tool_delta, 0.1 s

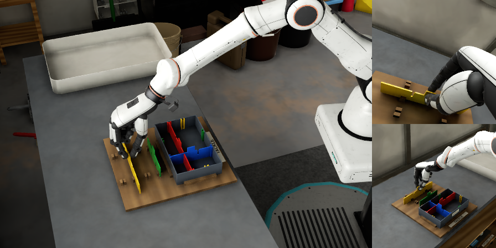R -177 1098 1066, -5 97 -23, -98 -9 -17, 0, tips 21 54 177, 23 79 178, 9 62 105, -14 57 93, -30 56 84. Base. Camera 1175, 0 68 74, 100 0 0

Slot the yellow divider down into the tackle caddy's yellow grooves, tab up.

R500500500t500505500i501495500m500500500r500500500l500500500 B500500500
